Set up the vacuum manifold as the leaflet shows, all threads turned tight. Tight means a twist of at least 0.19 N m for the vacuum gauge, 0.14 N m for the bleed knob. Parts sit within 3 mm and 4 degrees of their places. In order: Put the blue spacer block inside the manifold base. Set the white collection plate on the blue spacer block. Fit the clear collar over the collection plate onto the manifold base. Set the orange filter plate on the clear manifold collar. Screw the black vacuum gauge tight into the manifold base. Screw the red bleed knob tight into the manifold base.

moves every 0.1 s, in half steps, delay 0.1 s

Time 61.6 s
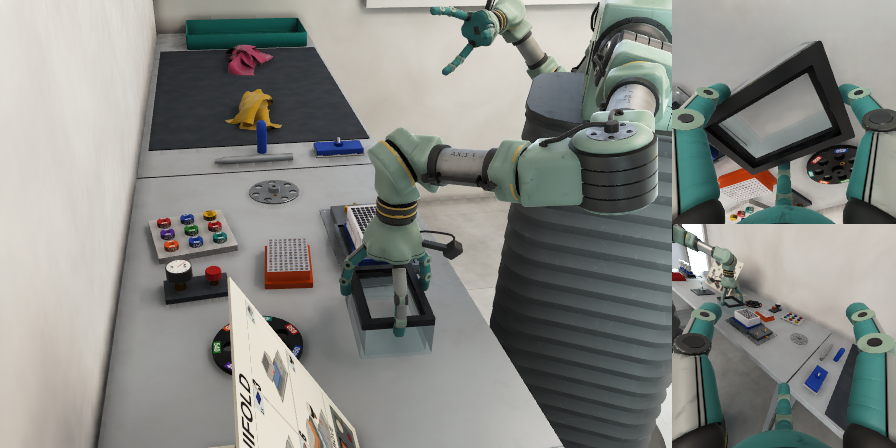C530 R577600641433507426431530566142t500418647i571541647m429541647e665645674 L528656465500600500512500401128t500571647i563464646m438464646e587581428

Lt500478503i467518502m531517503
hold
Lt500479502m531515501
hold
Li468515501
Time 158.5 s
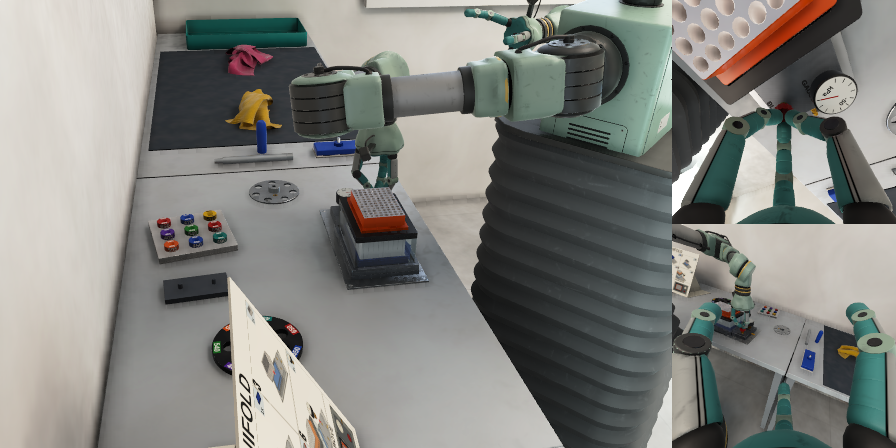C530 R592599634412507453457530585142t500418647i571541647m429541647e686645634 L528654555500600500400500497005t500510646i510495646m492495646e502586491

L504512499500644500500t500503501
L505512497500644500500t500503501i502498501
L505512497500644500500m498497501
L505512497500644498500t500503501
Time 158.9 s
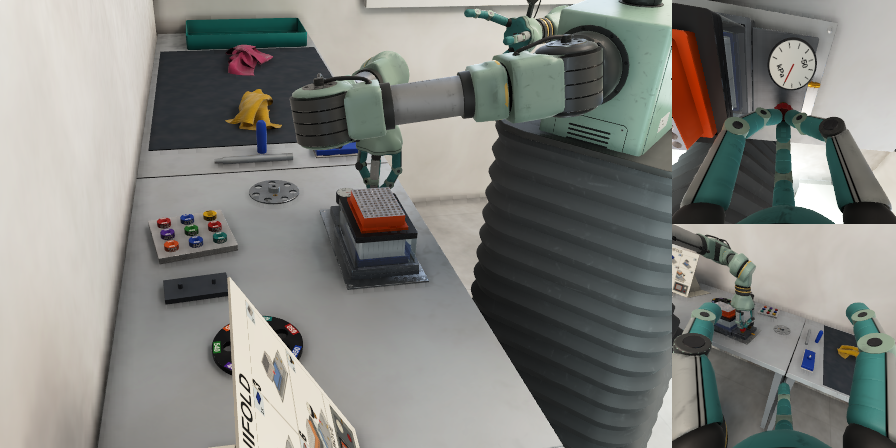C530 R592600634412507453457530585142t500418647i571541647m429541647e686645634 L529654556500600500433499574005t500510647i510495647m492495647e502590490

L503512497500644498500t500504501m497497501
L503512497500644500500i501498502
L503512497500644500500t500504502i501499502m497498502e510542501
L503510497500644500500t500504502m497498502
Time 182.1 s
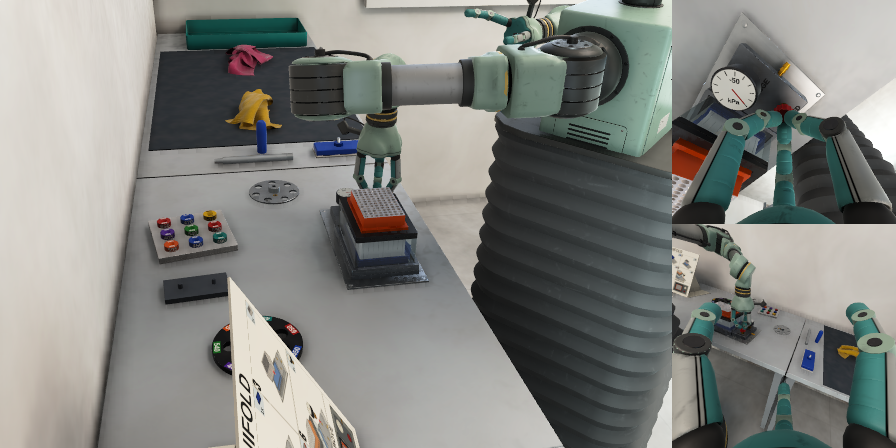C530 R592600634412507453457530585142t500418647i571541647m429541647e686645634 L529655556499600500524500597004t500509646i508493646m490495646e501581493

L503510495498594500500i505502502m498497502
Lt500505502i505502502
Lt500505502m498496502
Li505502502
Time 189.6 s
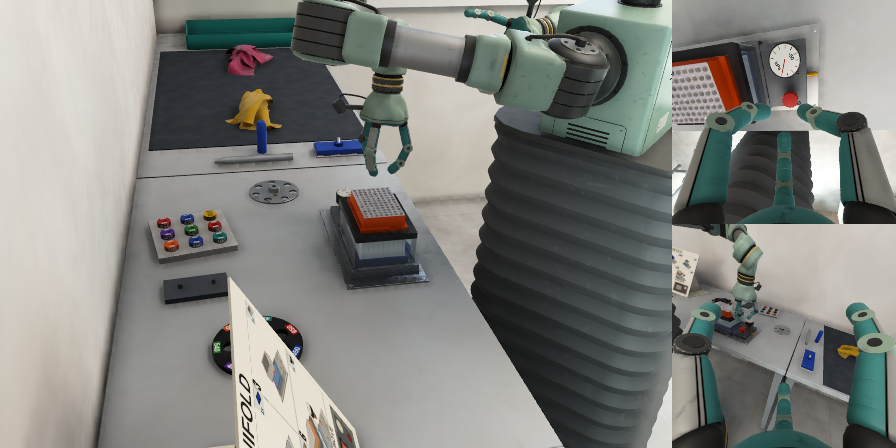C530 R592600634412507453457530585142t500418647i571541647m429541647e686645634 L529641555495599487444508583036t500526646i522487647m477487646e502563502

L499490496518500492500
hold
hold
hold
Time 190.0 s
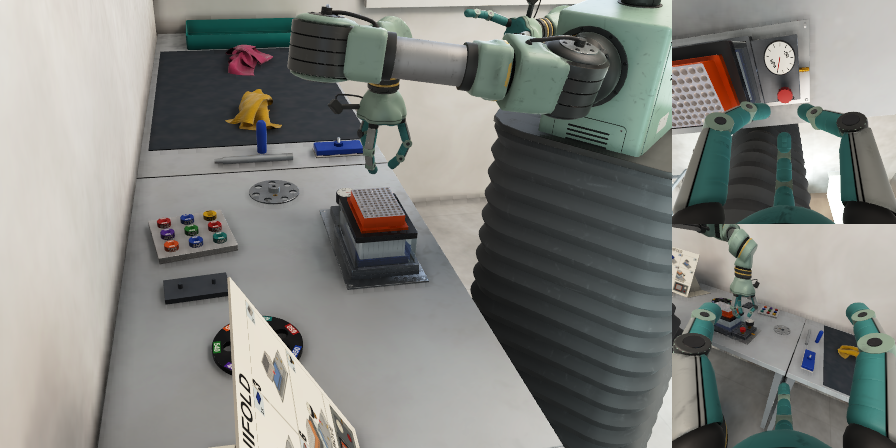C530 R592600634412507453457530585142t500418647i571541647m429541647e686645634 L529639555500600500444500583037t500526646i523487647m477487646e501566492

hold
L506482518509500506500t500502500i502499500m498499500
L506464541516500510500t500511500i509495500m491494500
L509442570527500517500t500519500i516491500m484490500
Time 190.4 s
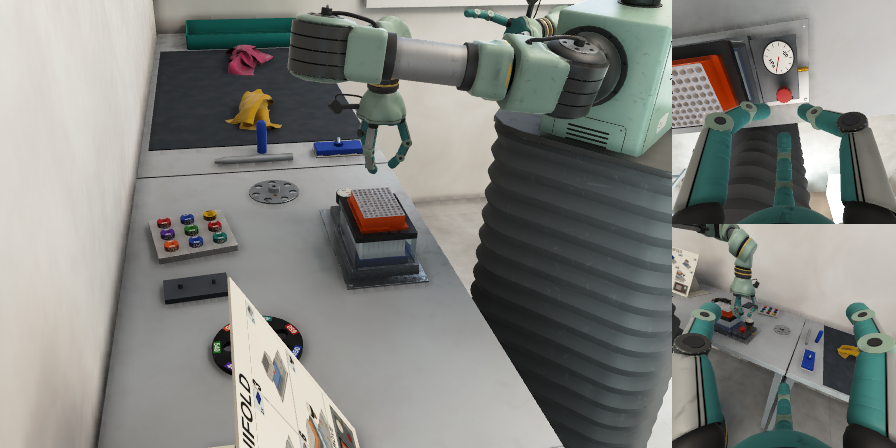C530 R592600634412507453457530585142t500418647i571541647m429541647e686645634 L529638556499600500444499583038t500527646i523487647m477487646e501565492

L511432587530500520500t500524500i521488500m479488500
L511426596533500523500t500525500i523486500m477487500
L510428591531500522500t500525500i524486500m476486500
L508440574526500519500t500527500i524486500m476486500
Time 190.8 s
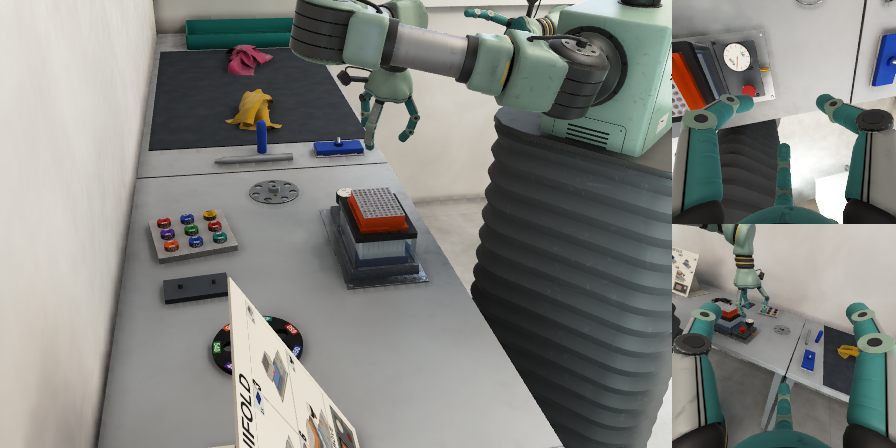C530 R592600634412507453457530585142t500418647i571541647m429541647e686645634 L530627571488598518446479581088t500553647i544474647m456474647e503559500

L505456553519500513500t500518500i519489499m481489499
L503474528513500507500t500509500
L501488511t500506499
Lt500503499
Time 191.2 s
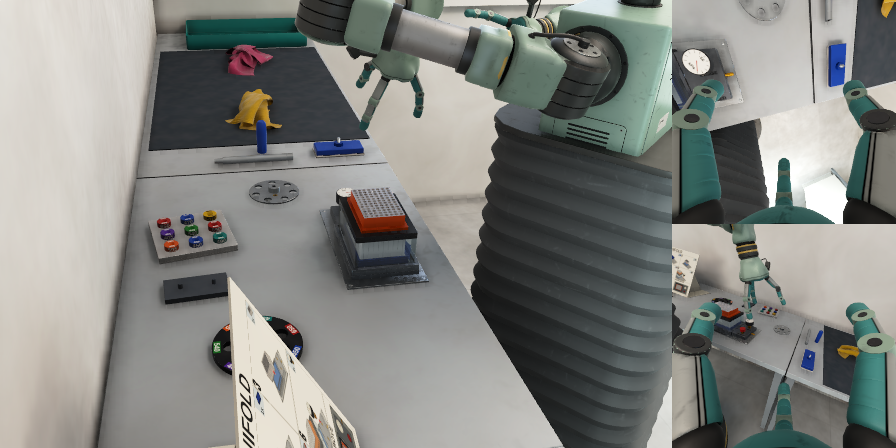C530 R592600634412507453457530585142t500418647i571541647m429541647e686645634 L531619583479593530448463577142t500579647i570459647m430460646e504555507

hold
hold
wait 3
L499498496
hold
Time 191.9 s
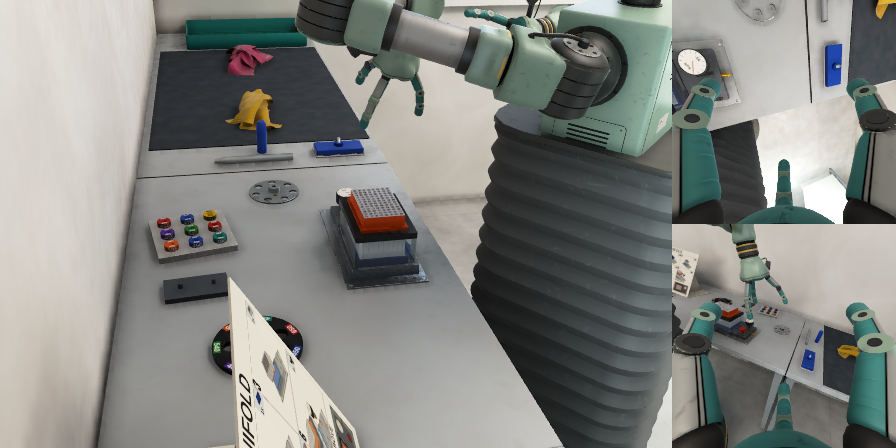C530 R592600634412507453457530585142t500418647i571541647m429541647e686645634 L531619583479593531449462577142t500582646i571459646m429459646e504555507

hold
L501498496
hold
hold
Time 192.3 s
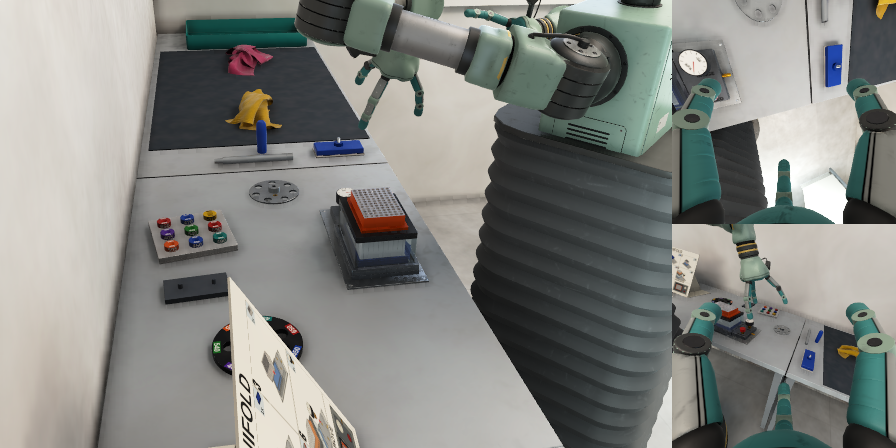C530 R592600634412507453457530585142t500418647i571541647m429541647e686645634 L530619583479593531449462577142t500582646i571459646m429459646e504555507

hold
hold
hold
hold
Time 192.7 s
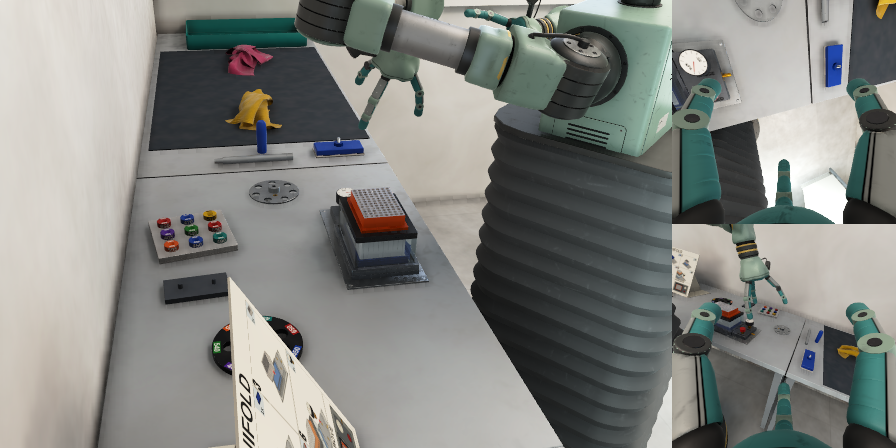C530 R592600634412507453457530585142t500418647i571541647m429541647e686645634 L530619583479593531449462577142t500582646i571459646m429459646e504555507

hold
hold
hold
hold
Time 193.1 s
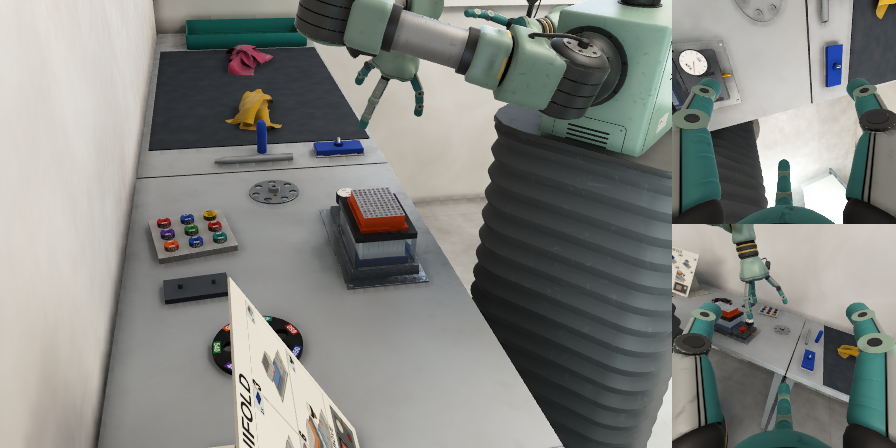C530 R592600634412507453457530585142t500418647i571541647m429541647e686645634 L530619583479593531449462577142t500582646i571459646m429459646e504555507

done
